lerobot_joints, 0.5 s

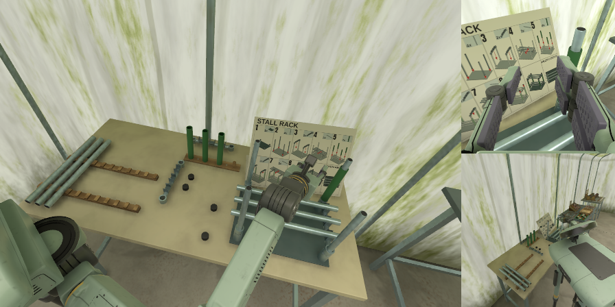R joints 86 97 -66 92 -92 42 9, 848 -321 296, 95 4 -31, 5 -100 1, 43. Torso joints 569. Base. Camera 313 -408 781, 57 44 -70, 67 -74 9
{"j1.pos": 85.7, "j2.pos": 97.4, "j3.pos": -66.4, "j4.pos": 92.1, "j5.pos": -91.5, "j6.pos": 42.0, "j7.pos": 9.3, "grip.pos": 36, "t1.pos": 569.0, "forward.pos": 0.0, "left.pos": 0.0, "turn_left.pos": 0.0}

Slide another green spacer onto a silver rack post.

{"j1.pos": 89.8, "j2.pos": 105.1, "j3.pos": -58.8, "j4.pos": 102.1, "j5.pos": -83.1, "j6.pos": 51.7, "j7.pos": 14.8, "grip.pos": 36, "t1.pos": 569.1, "forward.pos": 0.0, "left.pos": 0.0, "turn_left.pos": 0.0}
